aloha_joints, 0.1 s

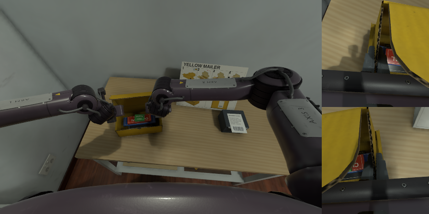R joints 81 15 -101 96 -66 -43 163, 520 18 139, 56 5 -83, 7 -100 -2, 3. L joints 80 59 -102 119 -56 -46 150, 493 228 140, 55 9 -83, 18 -98 2, 3. Torso joints 779. Base. Head 0 54. Camera 126 1 700, 58 0 -81, 0 -100 0
[1.392, 1.028, -1.786, 2.079, -0.982, -0.794, 2.626, 0.03, 1.417, 0.261, -1.771, 1.683, -1.157, -0.747, 2.839, 0.02, 0.779, 0.000, 0.000, 0.000, 0.001, 0.949]

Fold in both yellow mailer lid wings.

[1.344, 1.052, -1.841, 2.085, -0.816, -0.856, 2.507, 0.00, 1.330, 0.290, -1.762, 1.698, -1.091, -0.848, 2.765, 0.00, 0.778, 0.000, 0.000, 0.000, 0.002, 0.950]
